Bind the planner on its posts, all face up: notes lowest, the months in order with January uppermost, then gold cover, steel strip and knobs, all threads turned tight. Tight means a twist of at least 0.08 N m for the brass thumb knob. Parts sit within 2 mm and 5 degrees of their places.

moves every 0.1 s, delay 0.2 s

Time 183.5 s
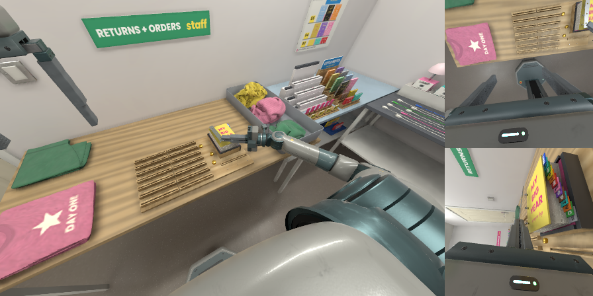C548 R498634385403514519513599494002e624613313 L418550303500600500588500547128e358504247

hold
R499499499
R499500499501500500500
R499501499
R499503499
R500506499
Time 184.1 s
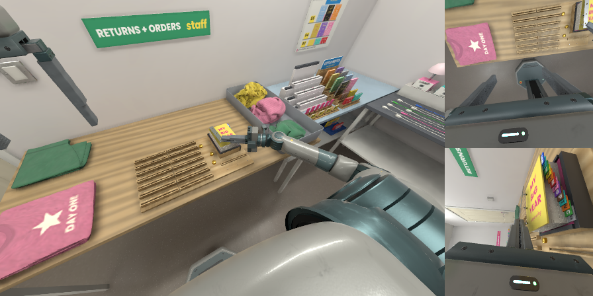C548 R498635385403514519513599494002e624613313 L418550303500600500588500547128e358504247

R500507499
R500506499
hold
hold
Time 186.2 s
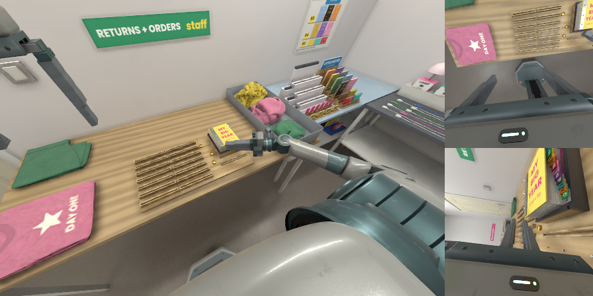C548 R503636374402520510520598504022e630609309 L418550303500600500588500547128e358504247

R497492489514482486500
R498492489514482486504
R498493490513482486500
R499493490513482486504
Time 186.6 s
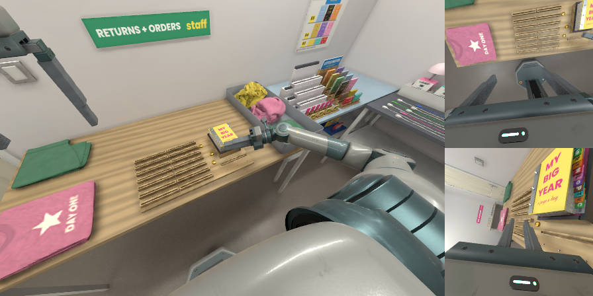C548 R502634370406534495532592524030e630600318 L418550303500600500588500547128e358504247

R498493491513482486500
R497493491514481486500
R496494491514481486500
R493497492514481487500
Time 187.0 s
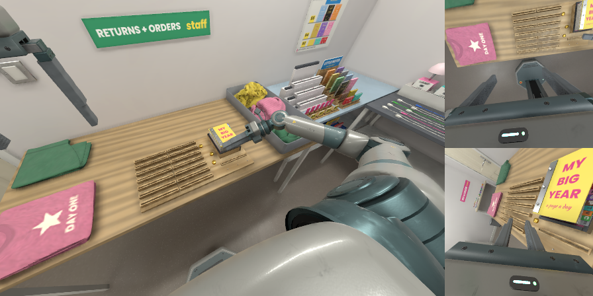C548 R502632368415549483538581544034e627594326 L418550303500600500588500547128e358504247

R490500493514482487500
R487502494513482487503
R485503495513482486500
R485503496514482486500
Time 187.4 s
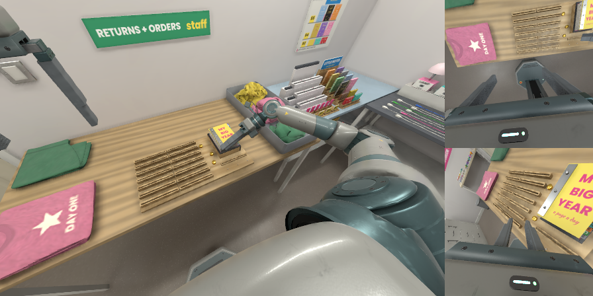C548 R500632365427564475538567563034e620593333 L418550303500600500588500547128e358504247

R485503496514482486500
R485503496514482486500
R486503496514482486500
R486503497514482487500
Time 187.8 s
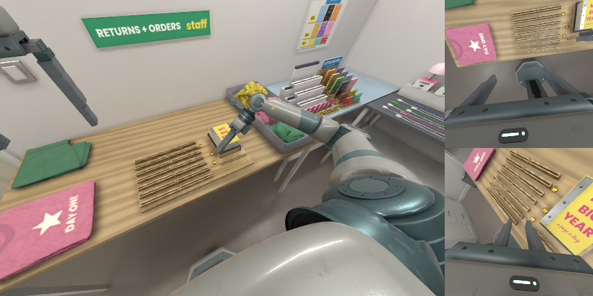C548 R495633364443578473532551580037e609595342 L418550303500600500588500547128e358504247

R486502498514482487500
R486503498513482487500
R488505499513482486500
R491509500514482486500
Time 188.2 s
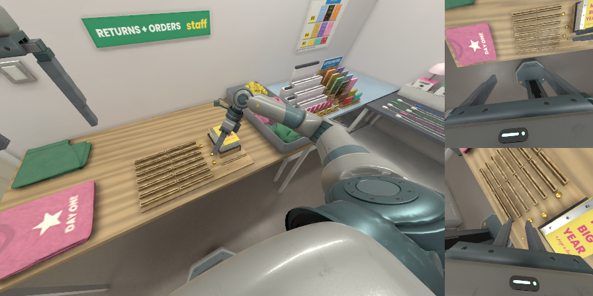C548 R490635363463590477520532593037e593594352 L418550303500600500588500547128e358504247

R495515503514482486500
R498519505514482487500
R500522506514482487500
R501525507513483487500
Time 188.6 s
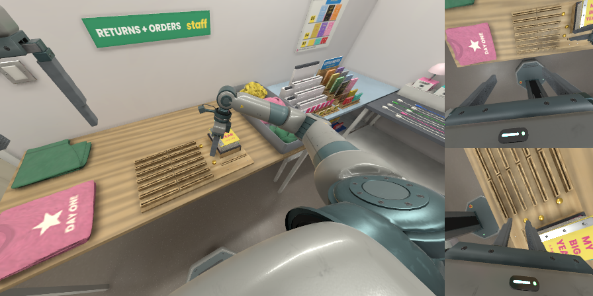C548 R488638364479596484506518598037e584593356 L418550303500600500588500547128e359504247

R502527506512484488500
R501531505510487490500
R501536503507491493500
R500534501
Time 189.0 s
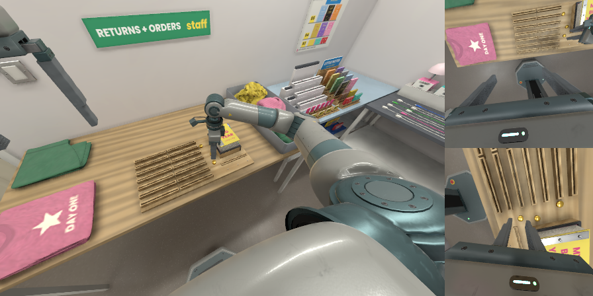C548 R488647366495600495489504599037e575594359 L418550303500600500588500547128e359504247

R501526500
R501515499
hold
hold
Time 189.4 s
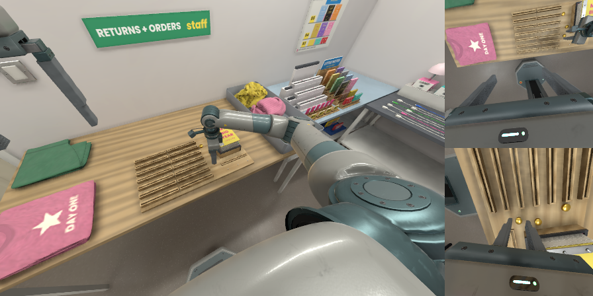C548 R488657367500600500483500599037e572597358 L418550303500600500588500547128e359504246

R500499499
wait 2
R500502499
R501505499
R501510498
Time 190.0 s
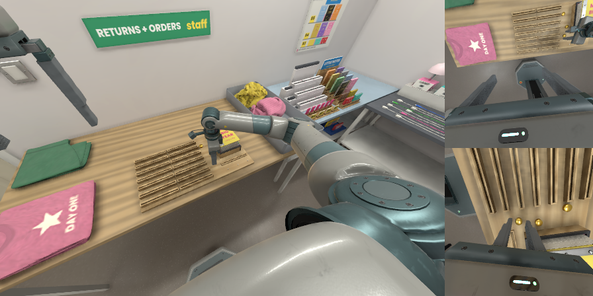C548 R488658367500600500483500599037e572598357 L418550303500600500588500547128e358504247

R501513498501500500500
R501512498
R501508499
hold
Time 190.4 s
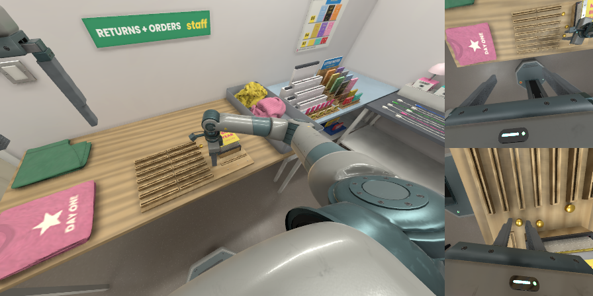C548 R488661367500600500483500599037e572599357 L418550303500600500588500547128e358504247

hold
R500500499
R500499499500500500479
hold
hold
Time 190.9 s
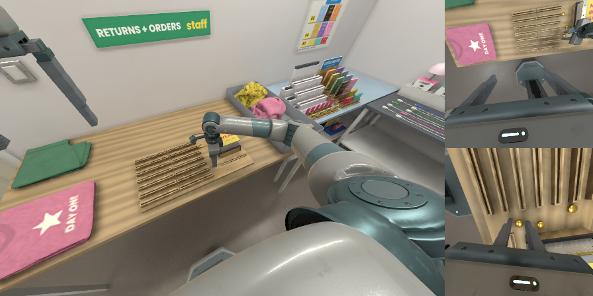C548 R489663367500600500483499599037e573600356 L418550303500600500588500547128e358504247

hold
R500496499
R500491499500499500494
R500481499500496500500
R500470499500491500500
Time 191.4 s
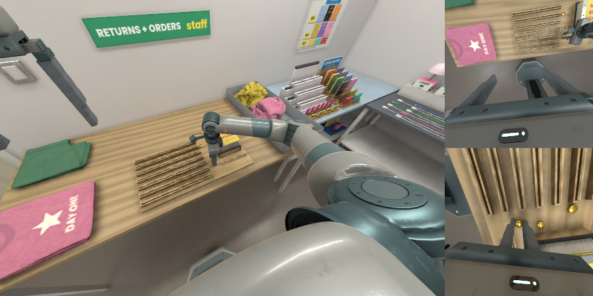C548 R489663367500600500483500599021e573600356 L418550303500600500588500547128e358504247

R499461498500485500500
R499456498500480500500
R499455498500478500500
R500456500500477500500e497464514
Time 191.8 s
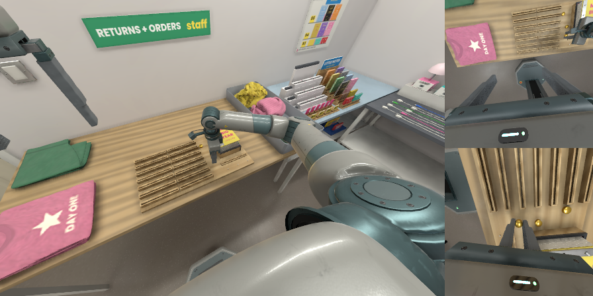C548 R488655367500600501475499597021e572597358 L418550303500600500588500547128e358504246

R503462505500477499500
R507471513500477499500
R511481520499476500500
R515488526500476500500
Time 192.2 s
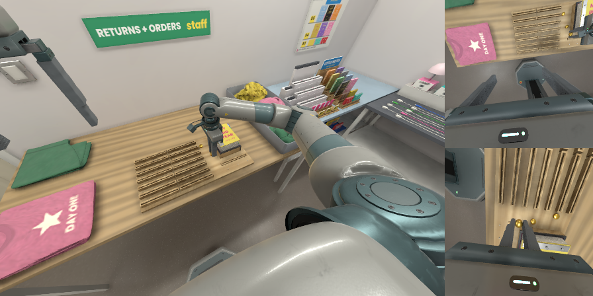C548 R488642367500600501452499588021e572587362 L418550303500600500588500547128e359504247

R517492529500476500500
R517493530500477500500
R515495528500479500500
R513498524501482500500
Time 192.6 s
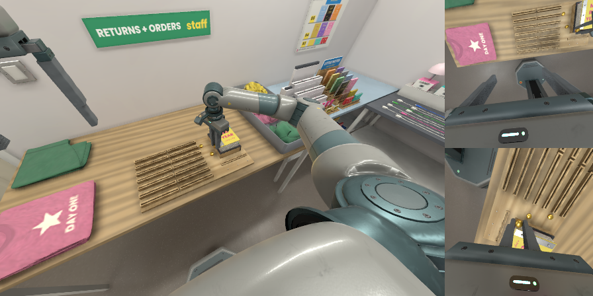C548 R493636376500600500428500569021e576580363 L418550303500600500588500547128e358504246

R509500517501486500500
R506502510
R503502504
R501502501
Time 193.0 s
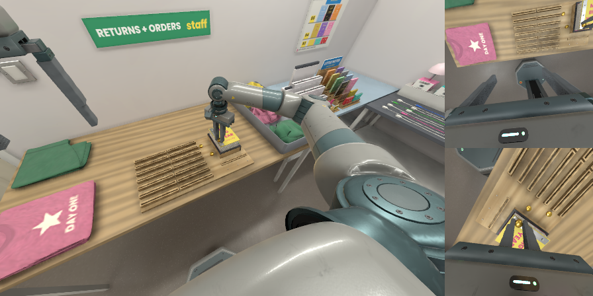C548 R496636383500600500417500555021e578578363 L418550303500600500588500547128e358504246

hold
hold
hold
R500500498
